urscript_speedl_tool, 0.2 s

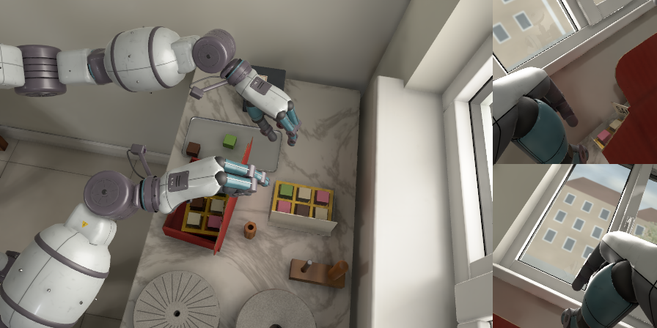R 45 688 308, 85 51 8, 52 -85 -6, 18, tips 21 31 153, 23 85 155, 9 55 93. L 123 817 493, 37 89 -27, -77 46 45, 18, tips 21 -31 153, 23 -84 155, 8 -54 93. Base. Camera 1792, 4 89 46, 100 -5 0

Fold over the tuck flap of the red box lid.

speedl(in_tool([0.011, -0.045, -0.018, 0.00, 0.02, -0.01]), a=5) # right
rq_move(216) # right
set_thumb([0.000, 0.000, 0.000]) # right
set_index([0.000, 0.000, 0.000]) # right
set_middle([0.000, 0.000, 0.000]) # right
speedl(in_tool([0.000, 0.000, 0.000, 0.00, 0.00, 0.00]), a=5) # left
rq_move(217) # left
set_thumb([0.000, 0.000, 0.000]) # left
set_index([0.000, 0.000, 0.000]) # left
set_middle([0.000, 0.000, 0.000]) # left
set_base([0.000, 0.000, 0.00])
